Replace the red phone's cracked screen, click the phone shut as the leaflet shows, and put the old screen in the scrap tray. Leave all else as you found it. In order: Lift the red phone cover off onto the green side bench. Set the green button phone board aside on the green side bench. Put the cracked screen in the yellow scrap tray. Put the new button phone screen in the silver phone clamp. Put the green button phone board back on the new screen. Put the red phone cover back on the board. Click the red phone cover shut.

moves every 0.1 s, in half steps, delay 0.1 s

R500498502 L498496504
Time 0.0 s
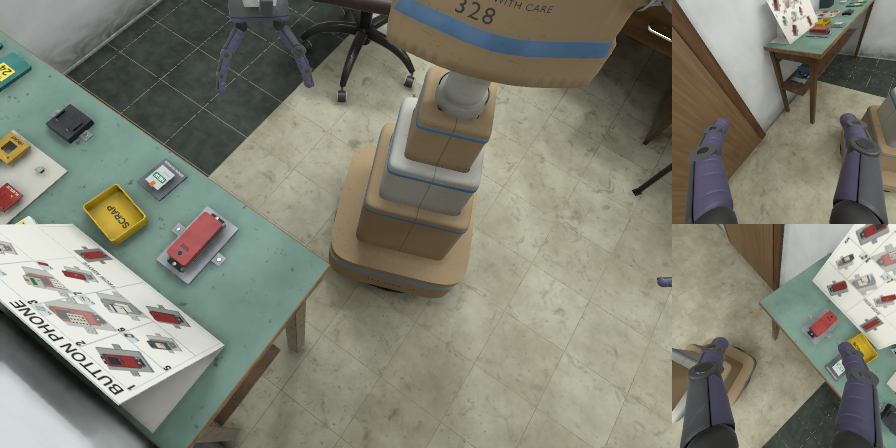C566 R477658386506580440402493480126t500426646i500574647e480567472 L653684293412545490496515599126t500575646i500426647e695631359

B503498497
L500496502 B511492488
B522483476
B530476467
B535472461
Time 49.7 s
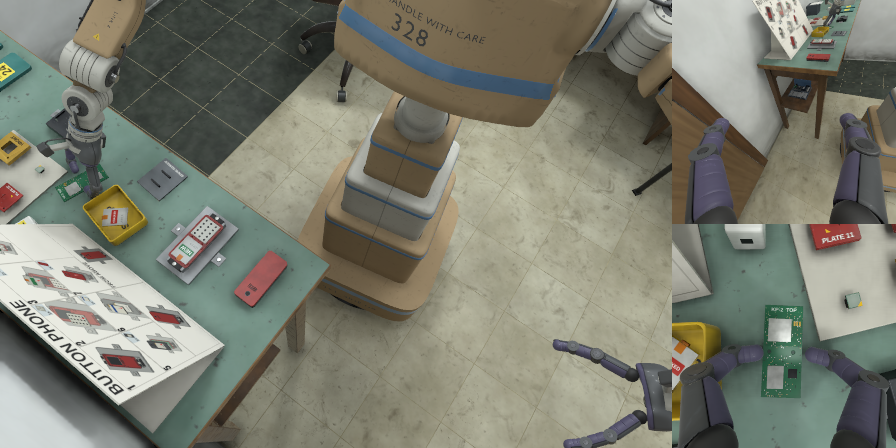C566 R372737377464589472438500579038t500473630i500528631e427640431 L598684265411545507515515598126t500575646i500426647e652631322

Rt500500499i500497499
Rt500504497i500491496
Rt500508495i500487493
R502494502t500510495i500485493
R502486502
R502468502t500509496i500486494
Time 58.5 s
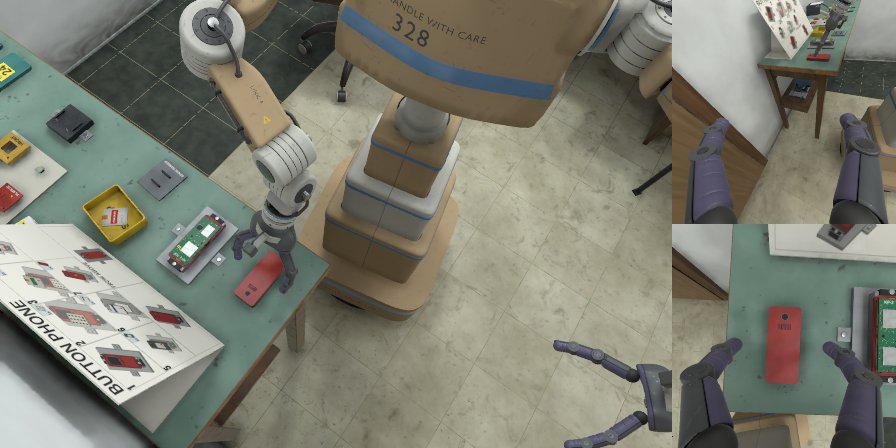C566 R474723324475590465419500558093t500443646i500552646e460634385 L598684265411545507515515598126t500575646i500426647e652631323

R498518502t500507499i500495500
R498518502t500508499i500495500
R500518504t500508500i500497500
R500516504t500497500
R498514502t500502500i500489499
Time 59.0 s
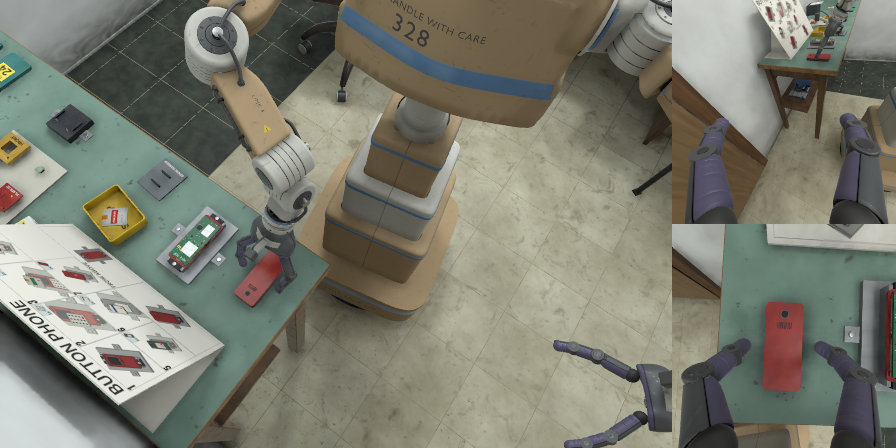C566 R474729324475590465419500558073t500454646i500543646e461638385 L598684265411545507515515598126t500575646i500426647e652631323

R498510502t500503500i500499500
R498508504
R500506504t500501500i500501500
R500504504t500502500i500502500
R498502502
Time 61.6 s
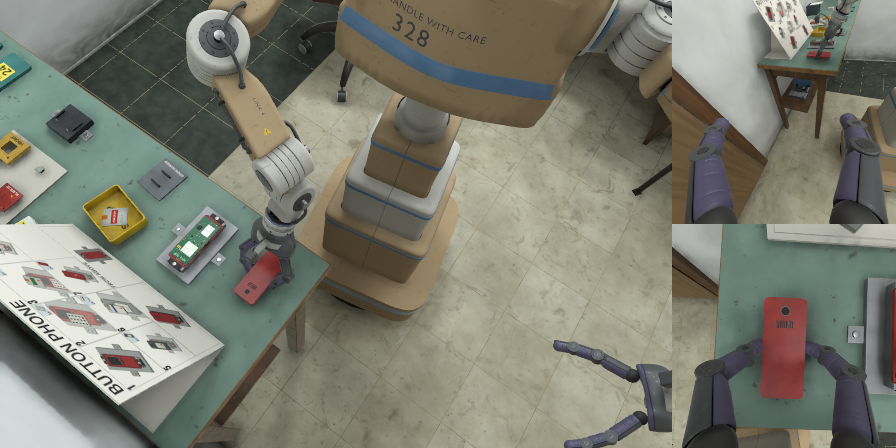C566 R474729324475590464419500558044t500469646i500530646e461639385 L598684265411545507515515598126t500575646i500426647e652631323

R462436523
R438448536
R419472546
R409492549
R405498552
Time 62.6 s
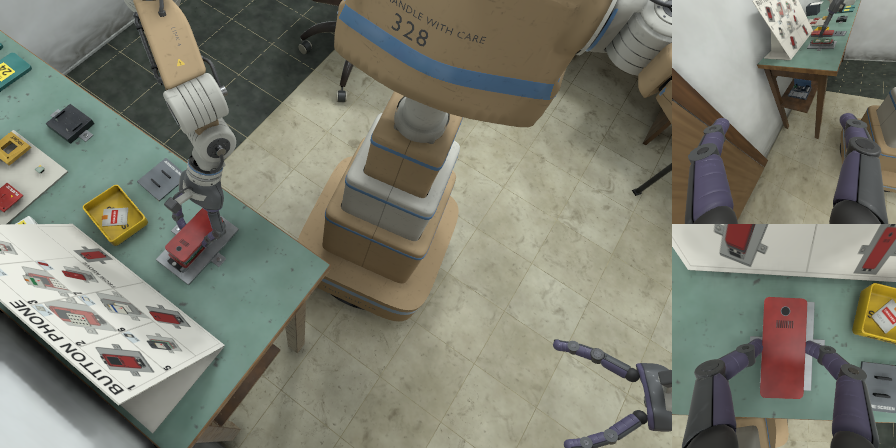C566 R441718342475590464418500558044t500469646i500530646e435628408 L598684265411545507515515598126t500575646i500426647e652631323

R497508504
hold
hold
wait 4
R502498502
hold
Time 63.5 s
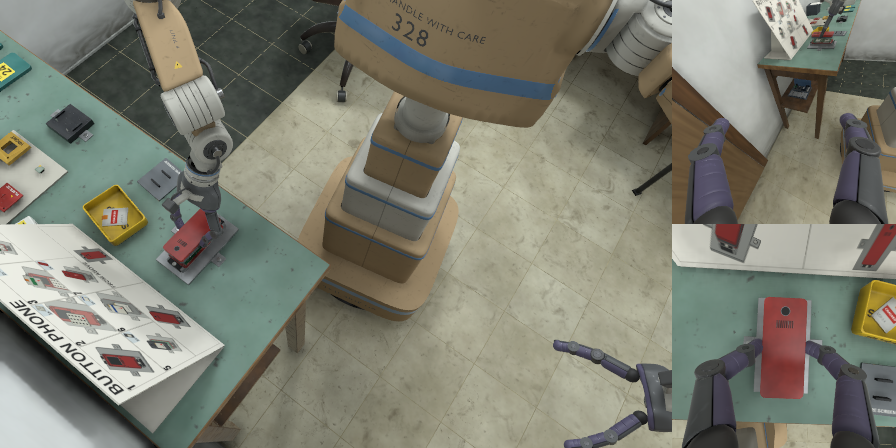C566 R440720343475590465419500558044t500469646i500530646e434630409 L598684265411545507515515598126t500575646i500426647e652631322

hold
hold
R498504502
R498512504
R498518504
R498518502
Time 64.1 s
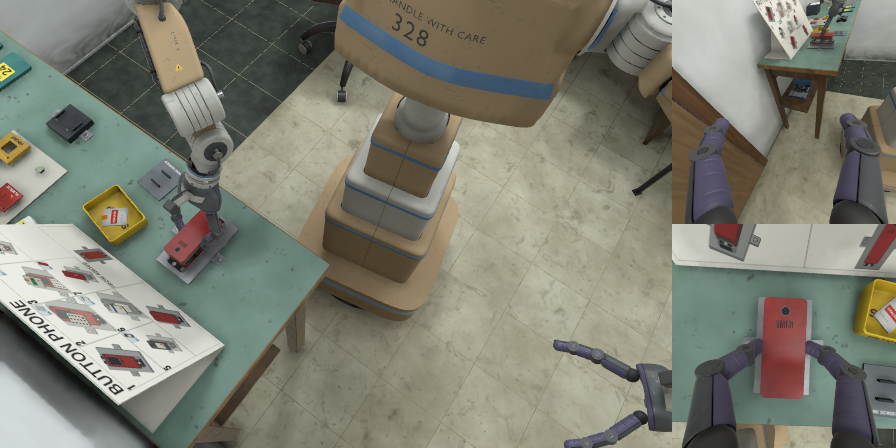C566 R440722343475590465419500558044t500469646i500530646e435630409 L598684265411545507515515598126t500575646i500426647e652631322

R498512502
R498508504
R500506504
R500506502
hold
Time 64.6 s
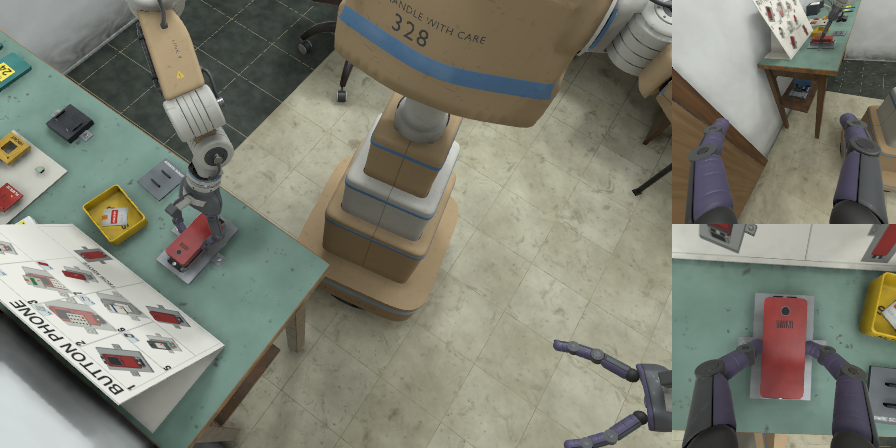C566 R440726343475590465419500558044t500469646i500530646e435633408 L598684265411545507515515598126t500575646i500426647e652631322

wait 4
Rt500509498i500487497
Rt500500499i500499500
Rt500498500i500502500
Rt500496500i500504500
Rt500496500i500504500
hold
Ri500502500
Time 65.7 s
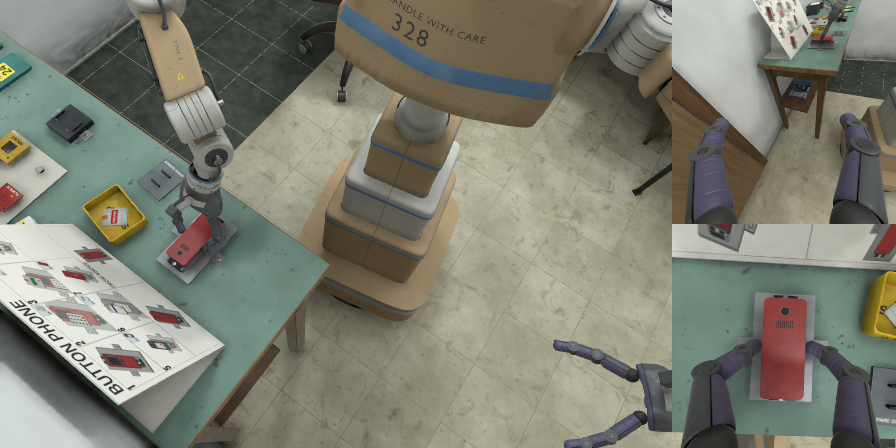C566 R440726342475590465419500558052t500465646i500534646e435633408 L598684265411545507515515598126t500575646i500426647e652631322

Ri500502500
R498494504
R498488504
R500478502t500499501
R500468502502500498500
R500466502
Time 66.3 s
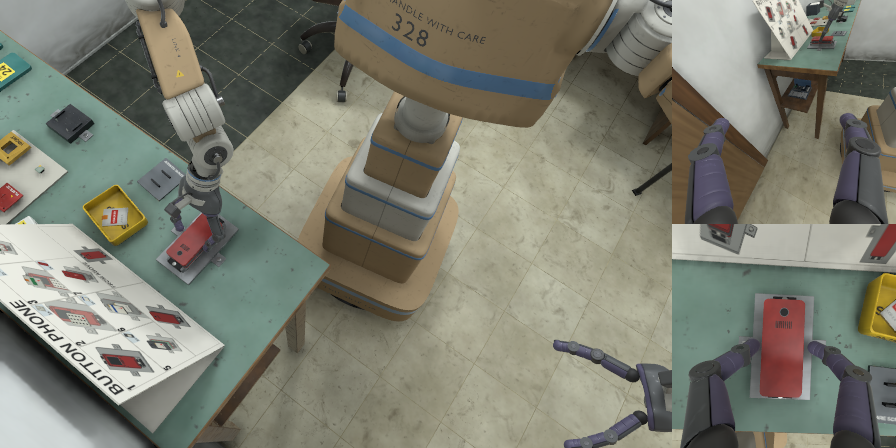C566 R440724343475590465419500558056t500463646i500536646e435632409 L598684265411545507515515598126t500575646i500426647e652631322

R498470504
R500482504
hold
hold
hold
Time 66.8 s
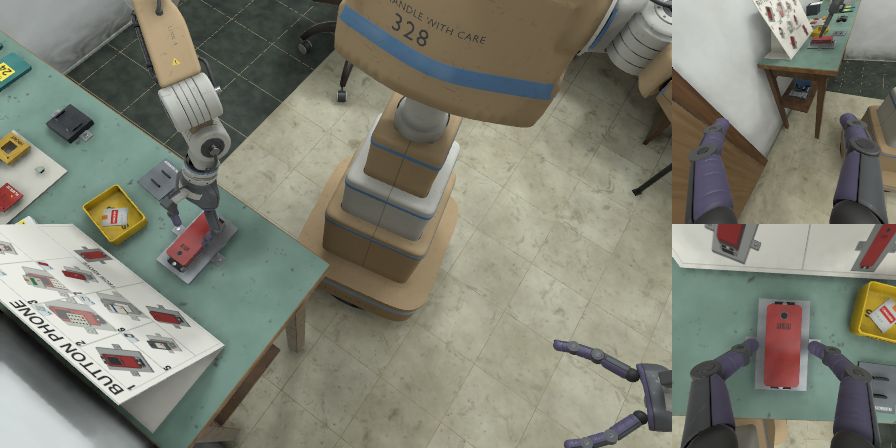C566 R440719343476591465419500558057t500462646i500536646e434629409 L598684265411545507515515598126t500575646i500426647e652631322

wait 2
Rt500505500i500495501
hold
R500500502t500505499i500495500
R500502502t500506500i500495500
R498502502t500505500i500494500
R498502504t500505500
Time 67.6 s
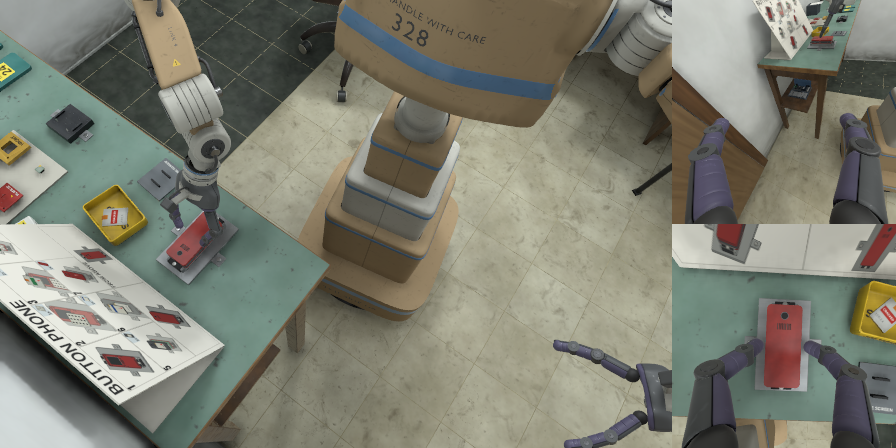C566 R440719343476591465419500558045t500469646i500531647e434629409 L598684265411545507515515598126t500575646i500426647e652631322

R500502504t500505500i500495500
Rt500505500i500494500
R500500502t500505500i500494500
R500502502t500505500i500495500
Rt500505500i500494500
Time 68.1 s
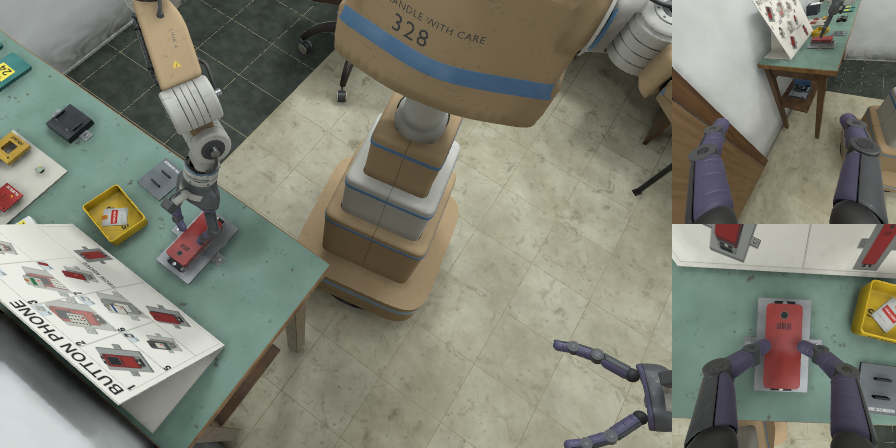C566 R440720343476591465419500558028t500477646i500522647e434629409 L598684265411545507515515598126t500575646i500426647e652631322

R498502504t500505500i500494500
R498502504t500505500i500494500
Rt500505500i500494500
R500500502t500505500i500494500
R500502502502502500500t500505500i500494500
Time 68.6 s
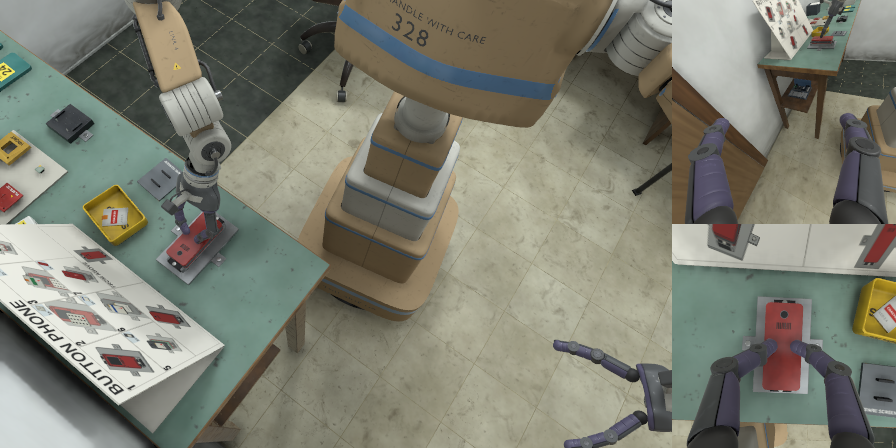C566 R440721343476591465419500558012t500485646i500514647e434630409 L598684265411545507515515598126t500575646i500426647e652631322

R500504502t500505500i500494500
R500506502500500500500t500505500i500494500
R500508504t500505500i500495500
R498510504t500503499i500494498
R498516504t500512494i500482491
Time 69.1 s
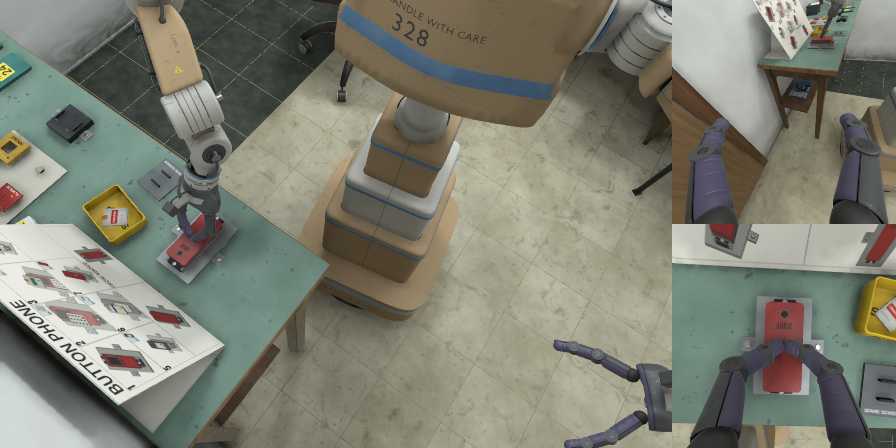C566 R440722342475591466419500559000t500492646i500507647e435631408 L598684265411545507515515598126t500575646i500426647e652631322

R500520504t500519490i500471483
R499522506t500521489i500469481
R497524506t500520489i500470482
hold
hold
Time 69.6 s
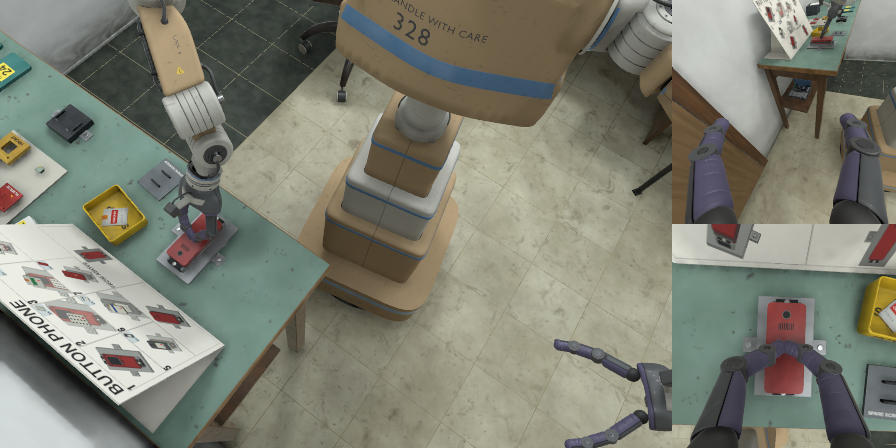C566 R440723342475590465419501558000t500495645i500505646e435632408 L598684266411545507515515598126t500575646i500426647e652631322

hold
R497514506t500514492i500476486
R497506508t500492500i500501498
R497496508t500466502i500532502
R499482506t500460502i500544501
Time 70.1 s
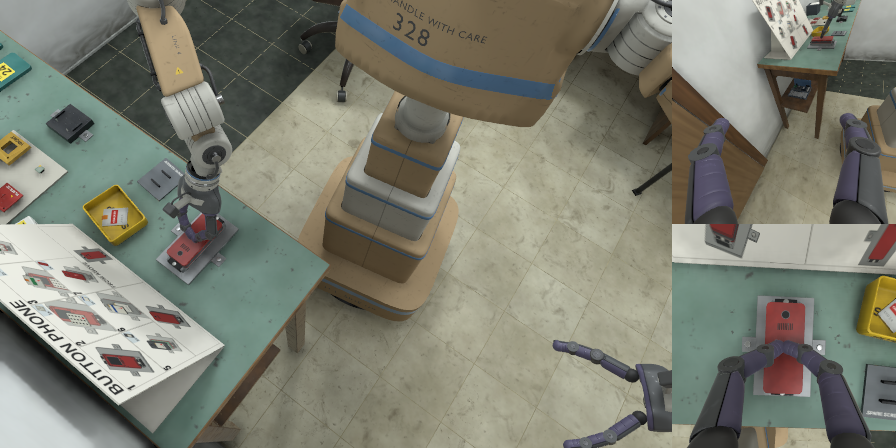C566 R440723342475591466419500558000t500491644i500505645e435631408 L598684265411545507515514598126t500575646i500426647e651631322

R503462506t500458501i500543501
R505450509t500480499i500523499
R510444515t500495499i500508499
R513444521t500503500i500501500
R515448528i500499500
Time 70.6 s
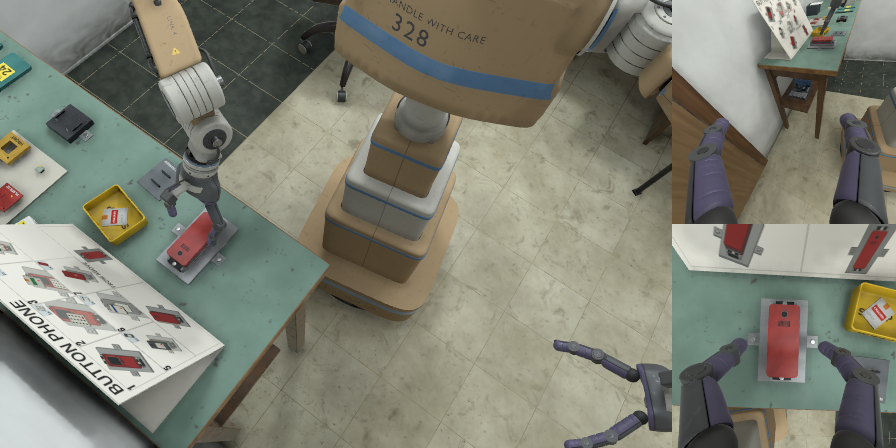C566 R441713344476591466419500558083t500449646i500549646e434626410 L598684265411545507515515598126t500575646i500426647e652631323

R518454530
R515464524
R510476517
R505486509
hold
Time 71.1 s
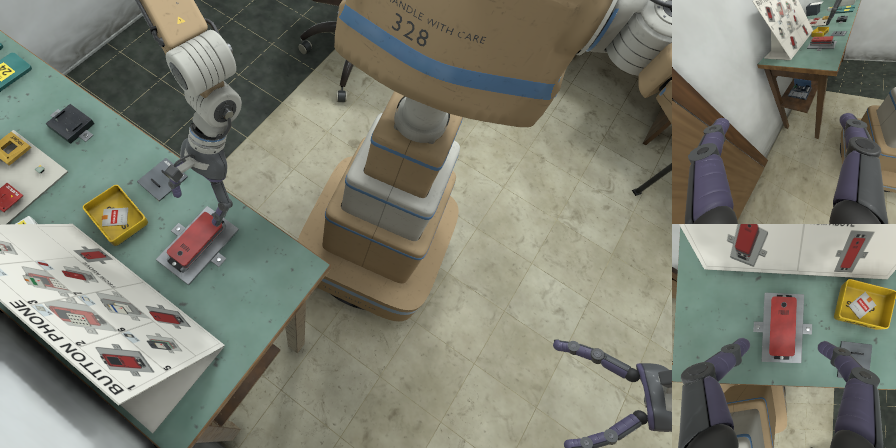C566 R445704350476591466419500558080t500451646i500548647e432621413 L598684265411545507515515598126t500575646i500426647e652631322

hold
hold
hold
hold
hold
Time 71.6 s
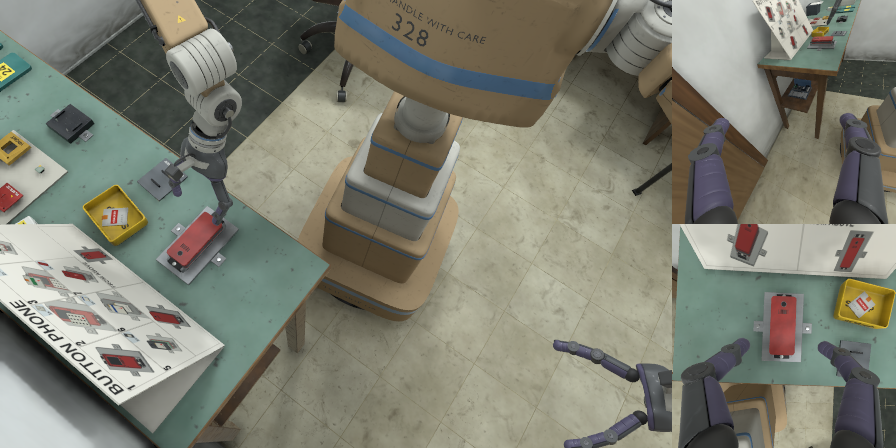C566 R445704350476591466419500558080t500451646i500548647e432620413 L598684265411545507515515598126t500575646i500426647e652631322

hold
hold
hold
hold
hold
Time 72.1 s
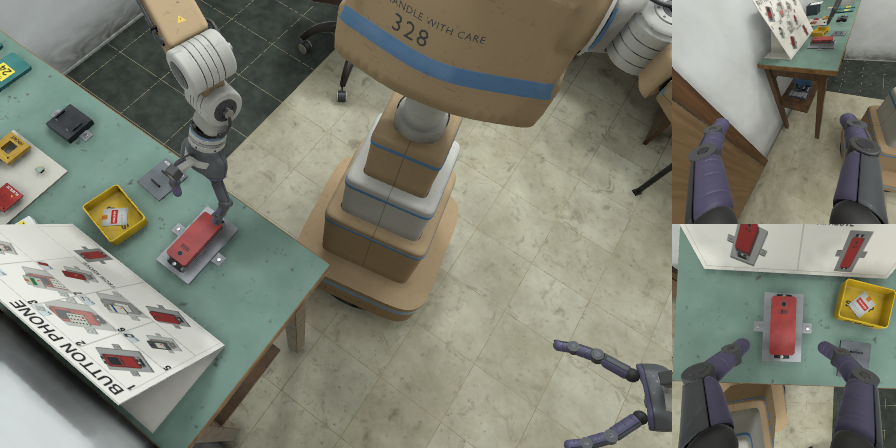C566 R445704350476591466419500558080t500451646i500548647e432620413 L598684265411545507515515598126t500575646i500426647e652631322

done
